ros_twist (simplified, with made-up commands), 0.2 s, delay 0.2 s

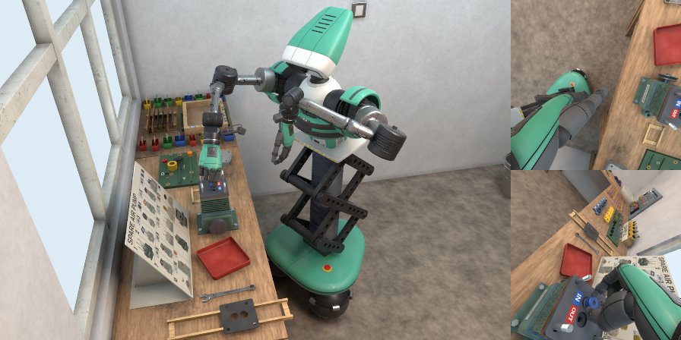R 628 59 188, 14 -10 -99, 54 84 0, 7, tips 15 31 124, 15 62 125, 7 45 63, -10 43 56, -22 42 51. L 413 98 266, 32 -72 -61, 24 -56 79, 11, tips 69 -88 87, 29 -110 120, 5 -117 127, -18 -109 121, -42 -93 104. Base. Camera 1248 1113 1057, -50 -66 -56, -78 63 -4

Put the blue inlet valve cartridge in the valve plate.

right_twist: {linear: {x: 0.000, y: 0.001, z: -0.022}, angular: {x: 0.00, y: 0.00, z: 0.00}}
right_gripper: {position: 0.000}
right_thumb: {thumb_x: 0.000, thumb_y: 0.000, thumb_z: 0.000}
right_index: {index_x: 0.000, index_y: 0.000, index_z: 0.000}
right_middle: {middle_x: 0.000, middle_y: 0.000, middle_z: 0.000}
right_ring: {ring_x: 0.000, ring_y: 0.000, ring_z: 0.000}
right_little: {little_x: 0.000, little_y: 0.000, little_z: 0.000}
left_twist: {linear: {x: 0.000, y: 0.000, z: 0.000}, angular: {x: 0.00, y: 0.00, z: 0.00}}
left_gripper: {position: 0.011}
left_thumb: {thumb_x: 0.000, thumb_y: 0.000, thumb_z: 0.000}
left_index: {index_x: 0.000, index_y: 0.000, index_z: 0.000}
left_middle: {middle_x: 0.000, middle_y: 0.000, middle_z: 0.000}
left_ring: {ring_x: 0.000, ring_y: 0.000, ring_z: 0.000}
left_little: {little_x: 0.000, little_y: 0.000, little_z: 0.000}
cmd_vel: {linear: {x: 0.000, y: 0.000}, angular: {z: 0.00}}
